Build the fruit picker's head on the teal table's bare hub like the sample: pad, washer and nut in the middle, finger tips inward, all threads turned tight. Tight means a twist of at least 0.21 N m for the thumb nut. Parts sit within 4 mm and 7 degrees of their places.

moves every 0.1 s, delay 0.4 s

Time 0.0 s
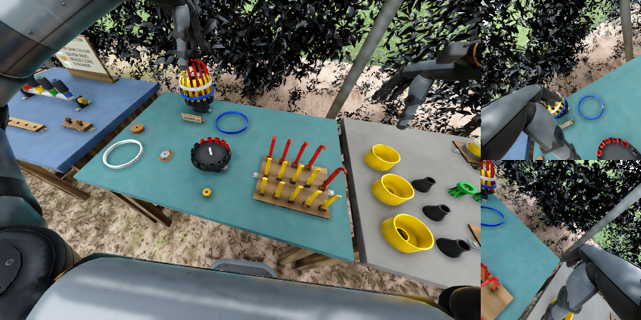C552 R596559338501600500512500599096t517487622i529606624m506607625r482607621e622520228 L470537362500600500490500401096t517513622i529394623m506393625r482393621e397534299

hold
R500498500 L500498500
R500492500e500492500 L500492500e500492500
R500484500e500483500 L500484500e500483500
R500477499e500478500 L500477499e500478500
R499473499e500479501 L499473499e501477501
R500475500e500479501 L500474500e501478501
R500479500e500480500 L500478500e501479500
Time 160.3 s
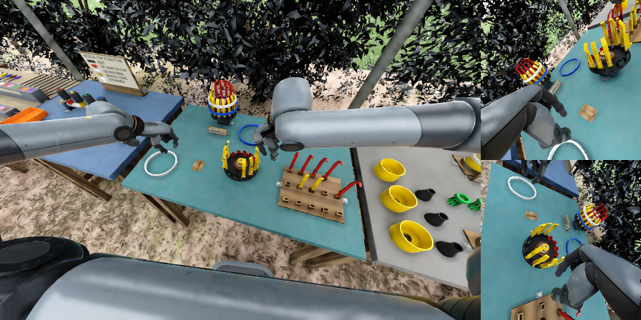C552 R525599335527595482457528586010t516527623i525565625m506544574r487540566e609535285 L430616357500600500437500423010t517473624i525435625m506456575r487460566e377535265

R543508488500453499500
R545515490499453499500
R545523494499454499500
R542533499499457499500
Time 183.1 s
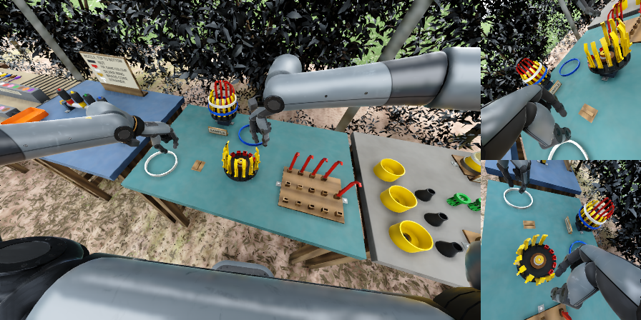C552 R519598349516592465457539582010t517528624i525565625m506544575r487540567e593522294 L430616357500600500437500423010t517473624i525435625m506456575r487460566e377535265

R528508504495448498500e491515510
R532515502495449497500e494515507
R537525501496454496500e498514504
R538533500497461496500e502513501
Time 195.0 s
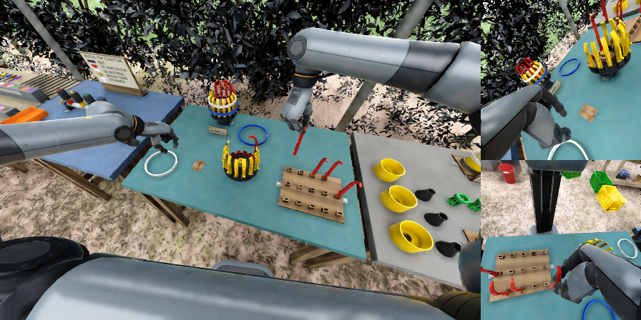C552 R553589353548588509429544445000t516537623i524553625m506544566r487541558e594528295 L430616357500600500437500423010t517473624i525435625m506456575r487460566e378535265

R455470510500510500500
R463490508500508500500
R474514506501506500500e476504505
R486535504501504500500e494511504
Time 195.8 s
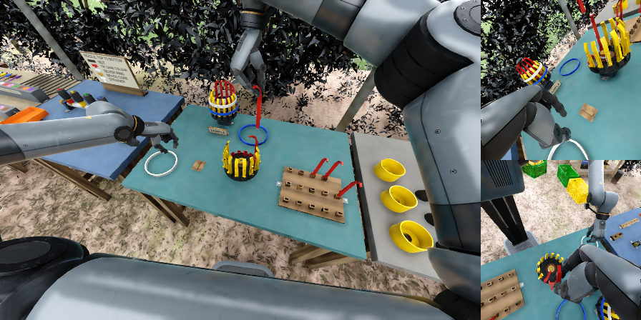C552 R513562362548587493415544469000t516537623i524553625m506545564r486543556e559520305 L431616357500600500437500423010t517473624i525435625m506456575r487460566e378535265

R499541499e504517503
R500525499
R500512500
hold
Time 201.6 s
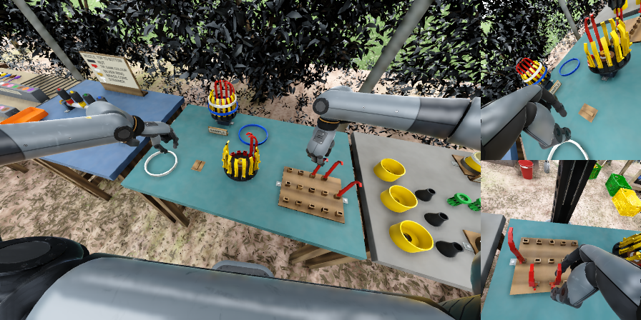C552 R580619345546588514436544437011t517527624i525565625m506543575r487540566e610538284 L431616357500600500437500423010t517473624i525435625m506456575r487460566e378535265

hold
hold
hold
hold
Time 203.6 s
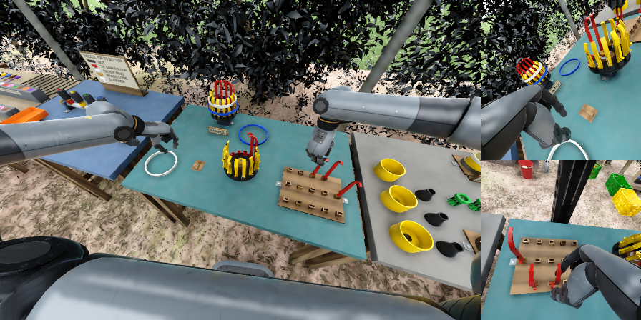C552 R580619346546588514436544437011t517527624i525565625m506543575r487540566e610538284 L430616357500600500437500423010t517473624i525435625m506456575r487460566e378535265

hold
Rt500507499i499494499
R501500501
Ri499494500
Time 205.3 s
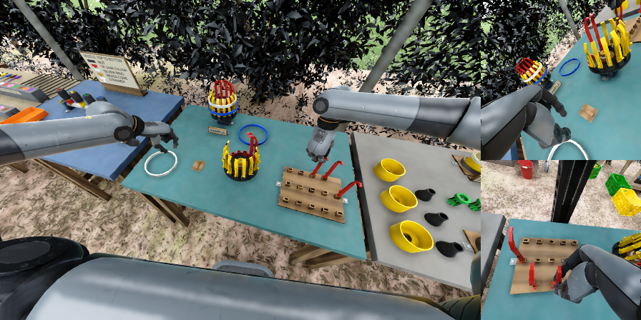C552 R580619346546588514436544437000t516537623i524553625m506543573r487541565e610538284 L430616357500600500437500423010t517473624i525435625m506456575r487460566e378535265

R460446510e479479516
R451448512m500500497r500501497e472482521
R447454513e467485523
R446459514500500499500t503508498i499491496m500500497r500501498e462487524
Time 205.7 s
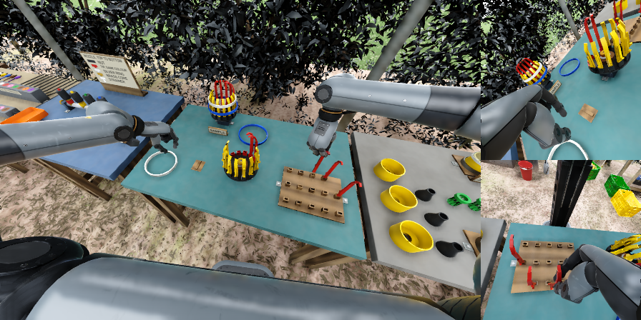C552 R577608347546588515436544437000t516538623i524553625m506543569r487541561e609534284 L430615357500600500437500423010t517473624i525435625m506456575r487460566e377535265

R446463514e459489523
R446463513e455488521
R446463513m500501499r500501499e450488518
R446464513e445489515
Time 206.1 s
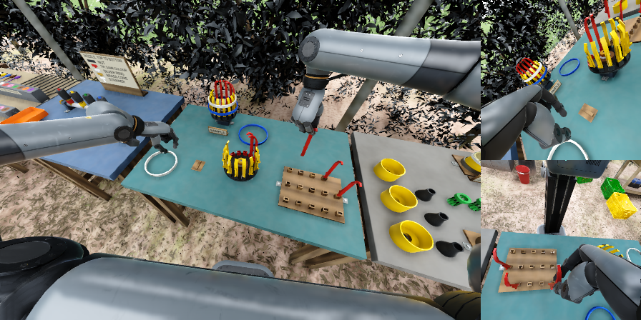C552 R557586352546588514436544437000t516538623i524553625m506543566r487541558e598526292 L431616357500600500437500423010t517473624i525435625m506456575r487460566e378535265

R446465514e440491511
R448469513e436494507
R455485511e441500503
R465505509
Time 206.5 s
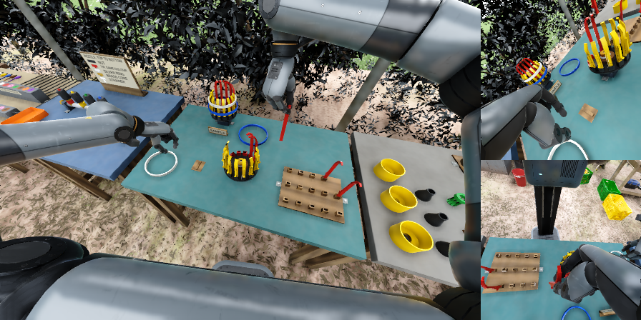C552 R534570358546588514436544437000t516537623i524553625m506544564r487542557e579521301 L430616357500600500437500423010t517473624i525435625m506456575r487460566e378535265

R478527507
R489544504
R498553502
R501555501e512519506
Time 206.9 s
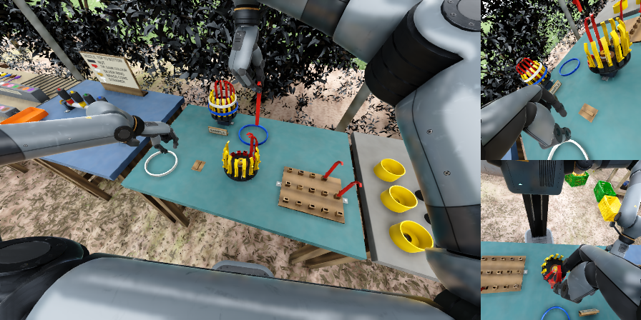C552 R512558363546588514436543437000t516538623i524553625m506544564r486543556e553519304 L431616357500600500437500423010t517473624i525435625m506456575r487460566e378535265

R501553500
R499547499
R499534499
R500518500
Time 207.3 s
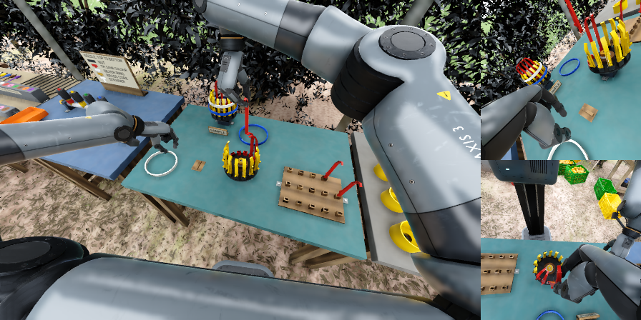C552 R505574365546588514436544437000t516538623i524553625m506544564r486543556e548527306 L431616357500600500437500423010t517473624i525435625m506456575r487460566e378535265

R501506500
hold
R500500499
hold
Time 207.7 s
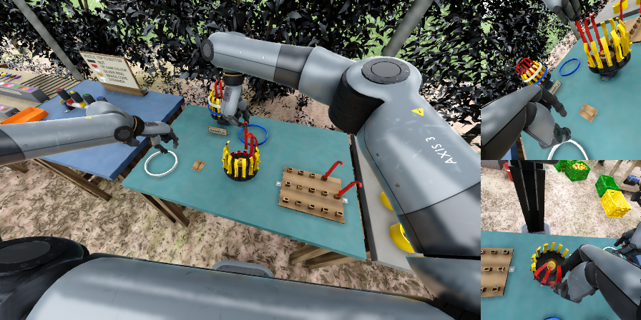C552 R505593365546588514436544437000t516538623i524553625m506544564r486543556e550535308 L431616357500600500437500423010t517473624i525435625m506456575r487460566e378535265

hold
hold
R500500500500501501500
R500501500500502501500
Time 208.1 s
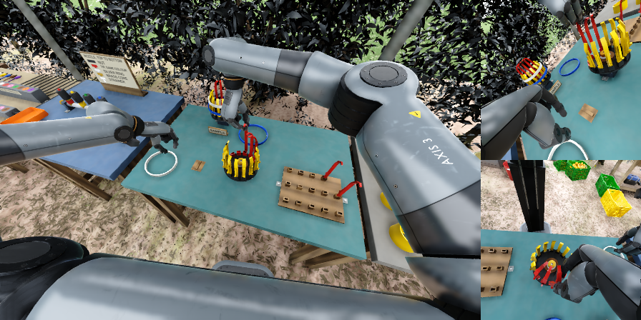C552 R505596365546588514436544437000t516538623i524553625m506544564r486543556e551536308 L430616357500600500437500423010t517473624i525435625m506456575r487460566e378535265

R500502500501503501500
R500502501501503501500
R500502501501503501500
R500503500
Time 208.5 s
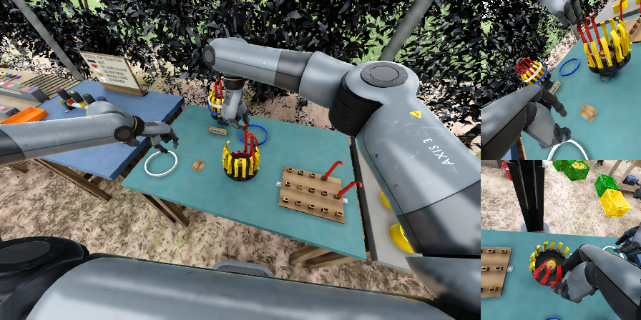C552 R505596365546588514435544437000t516538623i524553625m506544564r486543556e551536308 L431616357500600500437500423010t517473624i525435625m506456575r487460566e378535265

R500503500500500501500t503509497
R500503500
R500503500
R500503500
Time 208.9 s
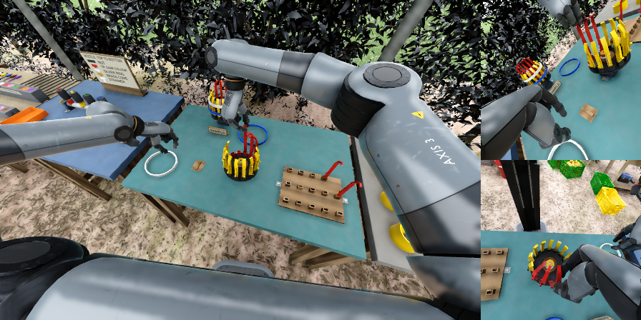C552 R505597365545588513432543441000t516538623i524553625m506544564r486543556e552536308 L431616357500600500437500423010t517473624i525435625m506456575r487460566e378535265

R500504500
R500505500
R500505499
R500505499
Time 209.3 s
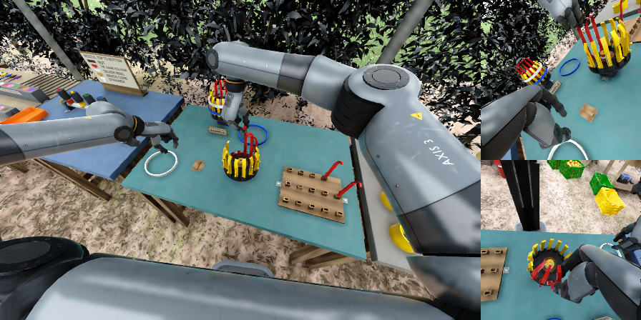C552 R505599365544589513432543441000t516538623i524553625m506544564r486543556e553537309 L431616357500600500437500423010t517473624i525435625m506456575r487460566e378535265

R500505500e498499500
R500505500
R500504500
R500505500
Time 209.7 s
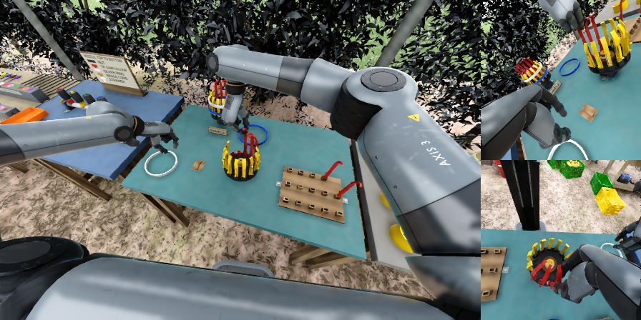C552 R505601365544589513432543441000t516538623i524553625m506544564r486543556e552538309 L431616357500600500437500423010t517473624i525435625m506456575r487460566e378535265

R500504500
hold
hold
hold
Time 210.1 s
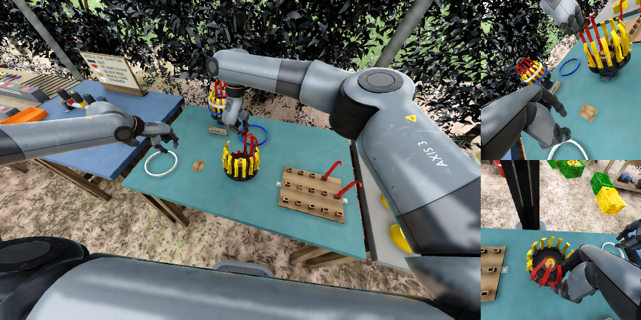C552 R505603365545589513432543441000t516538623i524553625m506544564r486543556e552538309 L431616357500600500437500423010t517473624i525435625m506456575r487460566e378535265

Rt502504499i500495499
R500499500t500499500i500499500
R500498500i500501500
Rt500499500i500502500
R499499500t500499500i500502500
R498497500t500497500i500503500
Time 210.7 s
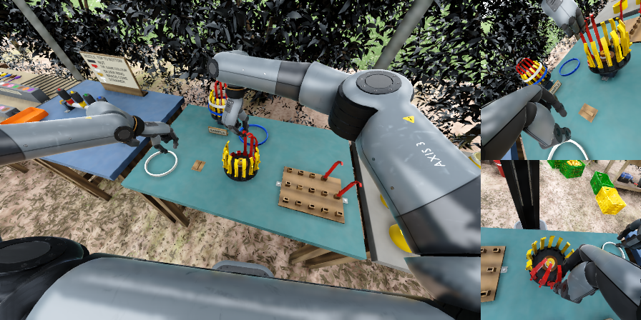C552 R505604365544589513432543441000t516538623i524554625m506544564r486543556e552539309 L431616357500600500437500423010t517473624i525435625m506456575r487460566e378535265

R494487500t501491500i501509500m500499504r500499504
R491477501t501493500m500500506r500499505
R494468499500500499500m500501507r500499505
R503465496t500498500m500500506r500499506
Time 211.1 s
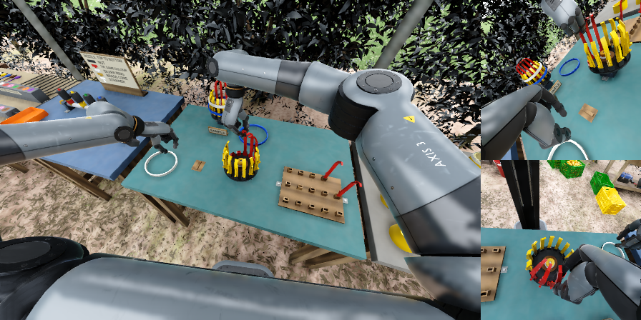C552 R505604365544589513432543441000t516536623i524556625m506544564r486543556e552539309 L431616357500600500437500423010t517473624i525435625m506456575r487460566e378535265

R524476491m500500505r500499505e531481498
R546492487499499500500r500499504e552484496
R560504484499499500500m500500502e562490492
R565509483499499500500r500500501e563496487
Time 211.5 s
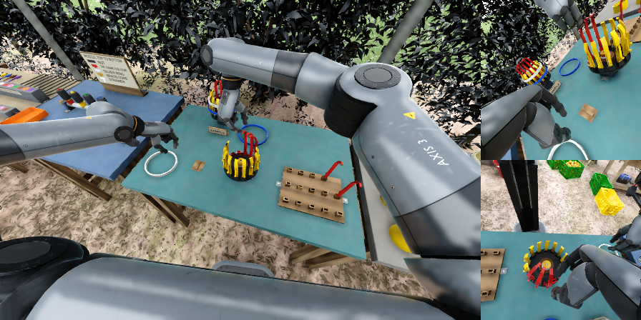C552 R502595365545589513432543441009t517528623i525564625m506544569r487542561e549536308 L431616357500600500437500423010t517473624i525435625m506456575r487460566e378535265

R565511482e559500483
R564510483499499499500e554499478
R565510483e549499475
R567513483499499499500e546500471
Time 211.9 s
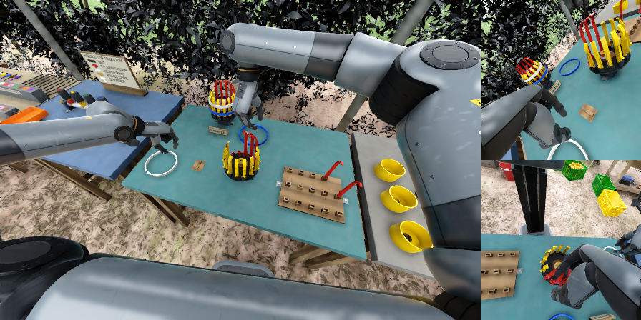C552 R518589361545588514433543440010t517528623i525565625m506544574r487540566e568529306 L431616357500600500437500423010t517473624i525435625m506456575r487460566e378535265

R571520482e544503468
R572527482499499500500e540507467
R570535484e533511470
R562538487e524512477
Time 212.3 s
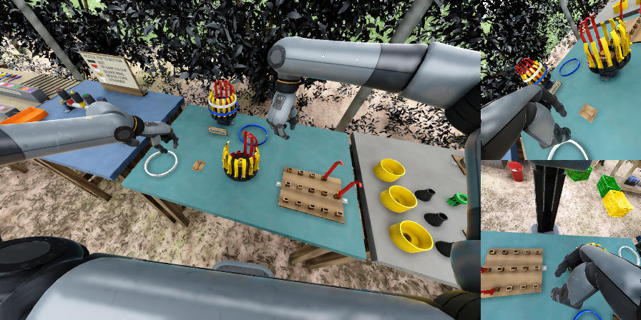C552 R546593353545588514434544439010t517528623i525565625m506544574r487540566e592528297 L431616357500600500437500423010t517473624i525435625m506456575r487460566e378535265

R547537490
R531532494500499499500
R517522497
R508511499
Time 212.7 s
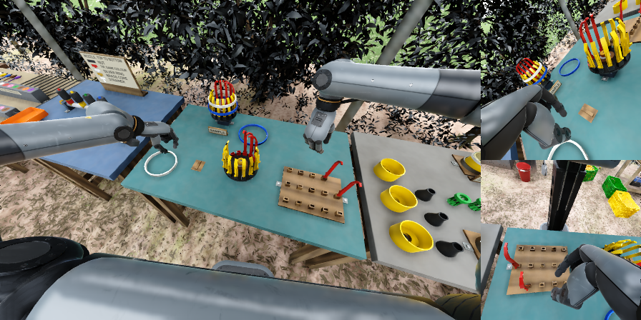C552 R576604346545588514435543438010t517528623i525565625m506544574r487540566e609531283 L430615357500600500437500423010t517473624i525435625m506456575r487460566e377535265

R502504499
hold
hold
hold
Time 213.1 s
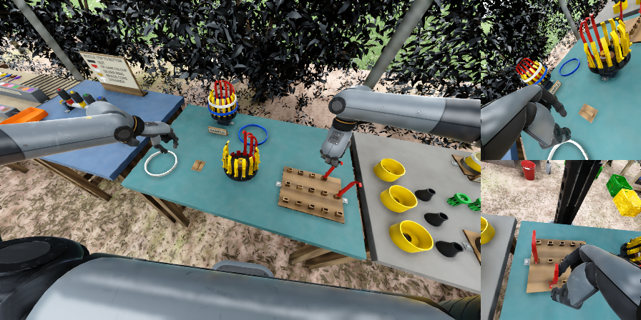C552 R592618342546588514436544437010t517528623i525565625m506544574r487540566e614536278 L430616357500600500437500423010t517473624i525435625m506456575r487460566e377535265

hold
Rt500505500i499494499
hold
R500500500i499494500
Rt500504500i500496500
Rt500504500i500496500
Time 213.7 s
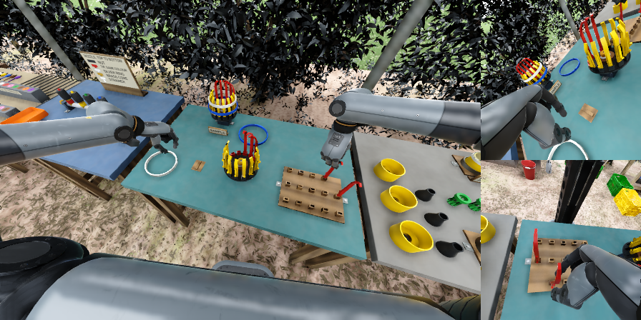C552 R592619342546588514436544437010t517528623i525565625m506544574r487540566e614536278 L430616357500600500437500423010t517473624i525435625m506456575r487460566e378535265

Rt500504500i499495500
Rt500504500i500495500
Rt500504500i500495500
Rt500502499i500497499
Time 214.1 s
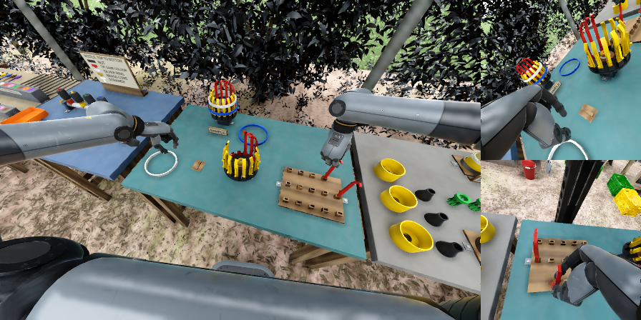C552 R592619342546588514436544437002t517533623i524558625m506544574r487540566e614536278 L431616357500600500437500423010t517473624i525435625m506456575r487460566e378535265

Rt501506498i500494497m500500499r500500499
Rt501509497i499491496m500500497r500500497
hold
R500499500t501509497m500500497r500500497
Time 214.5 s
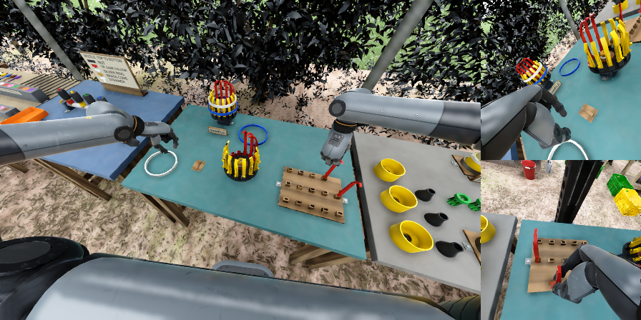C552 R592619342546588514436544437000t517536624i524554626m506544574r487540566e614536278 L431616357500600500437500423010t517473624i525435625m506456575r487460566e378535265

R500497500t502509497m500500497r500500497
R499490500m500500497
R497480501m500500497r500500497
R488469503500499500500
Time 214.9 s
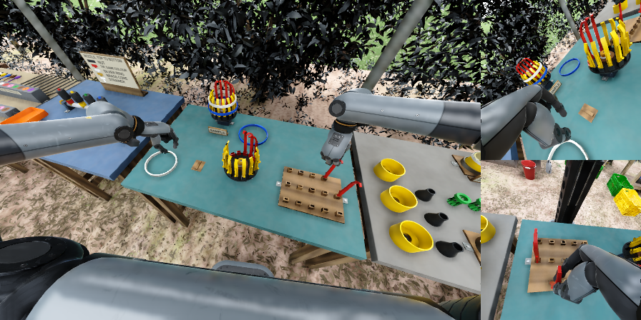C552 R592619342546588514436544437000t516537623i524553625m506544572r487540564e614536278 L430616357500600500437500423010t517473624i525435625m506456575r487460566e378535265

R477458505500497500500m500500497r500500497e493484505
R464452508500495500500e487481511
R452451510500493500500e480483519
R446455512499492499500i499491496m500500497r500501499e474486524
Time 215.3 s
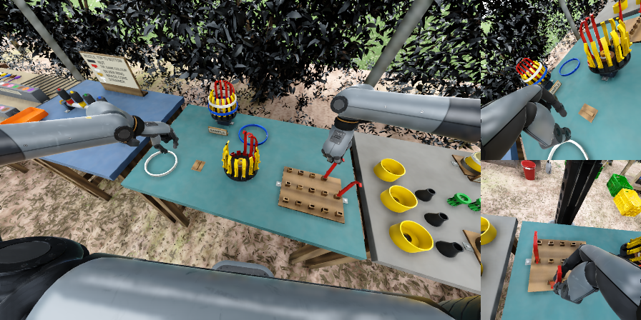C552 R592616342546588514436544437000t516537623i524553625m506544569r487540561e615535277 L430616357500600500437500423010t517473624i525435625m506456575r487460566e378535265

R445462513499493499500e470488526
R443467513500493500500e467489526
R442469513500492500500t503508498m500501499r500501499e463490525
R443469513500492500500e459491524
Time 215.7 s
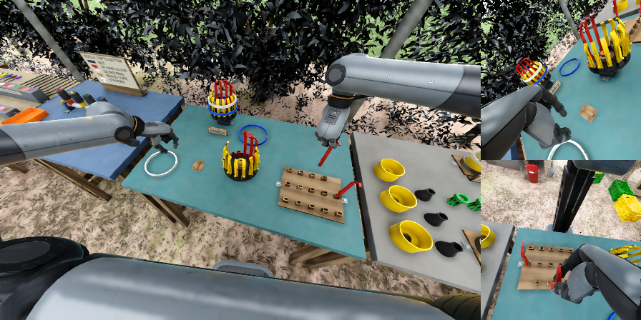C552 R577596346544588518441544433000t516538623i524553625m506544566r487540558e609528282 L430616357500600500437500423010t517473624i525435625m506456575r487460566e377535265

R443469513500492500500e455491522
R444470513500492500500e452490518
R444470512501492500500e448491516
R444469512501492500500e444493512
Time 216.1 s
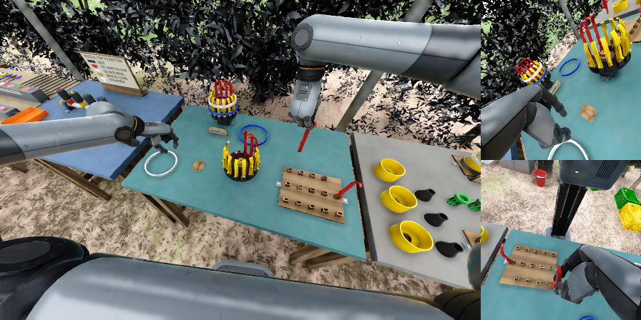C552 R553581352543588522449544426000t516537623i524553625m506544563r487542557e595523293 L430616357500600500437500423010t517473624i525435625m506456575r487460566e378535265

R443469513501492500500e436494508
R446472513501493500500e432496502
R452475512501493500500e430499496
R464489508500495500500e443505494
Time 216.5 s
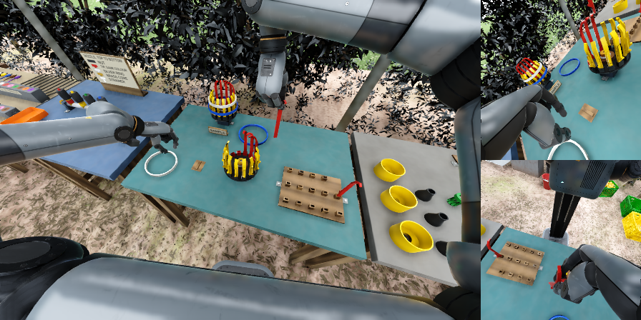C552 R528567358540588527458544420000t516537623i524553625m506545563r487542557e574519301 L431616357500600500437500423010t517473624i525435625m506456575r487460566e378535265

R478511504500497500500e470509496
R491531503
R499545503
R501554502
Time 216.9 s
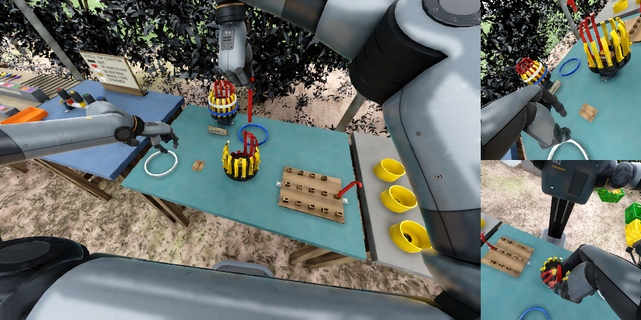C552 R505555363536588532467544416000t516537623i524553625m506545563r487542557e545517303 L431616357500600500437500423010t517473624i525435625m506456575r487460566e378535265

R501556500e516520509
R499554499e512520506
R499550499e507520505
R500540500
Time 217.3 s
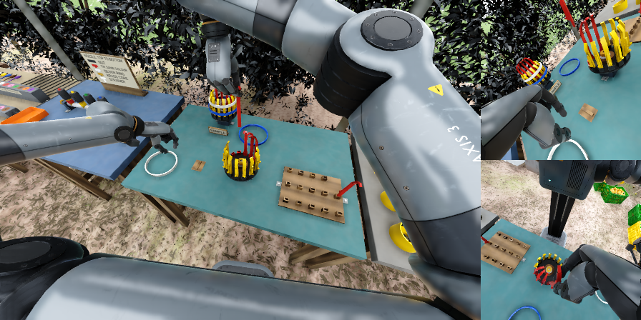C552 R499566365536588532470544415000t516537623i524553625m506545563r487542557e539523304 L431616357500600500437500423010t517473624i525435625m506456575r487460566e378535265

R501525500
R500512499
R500503499
hold
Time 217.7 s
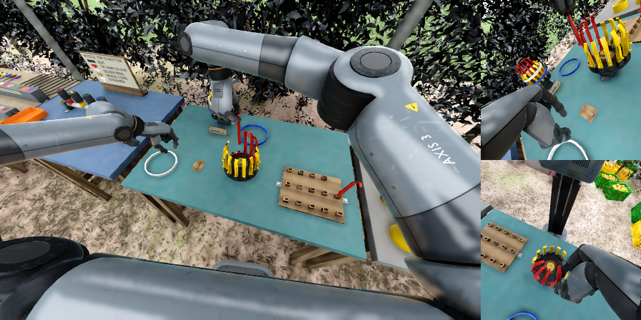C552 R499589365536587532469544415000t516537623i524553625m506545563r487542557e544532307 L431616357500600500437500423010t517473624i525435625m506456575r487460566e378535265

hold
R500500500
hold
hold
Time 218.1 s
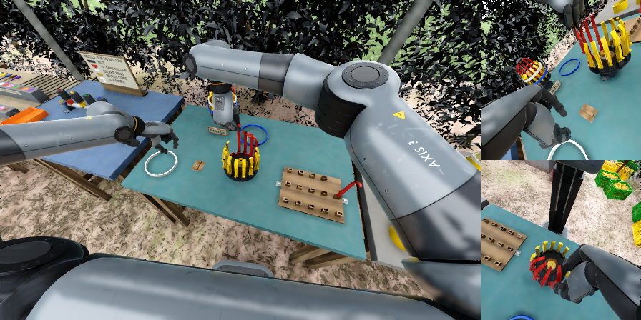C552 R498596365536588532469544415000t516537623i524553625m506545563r487542557e544536307 L430616357500600500437500423010t517473624i525435625m506456575r487460566e378535265

hold
R500500500
R500502501500501501500
R500503502501501502500
R501504502501502502500
R501503501
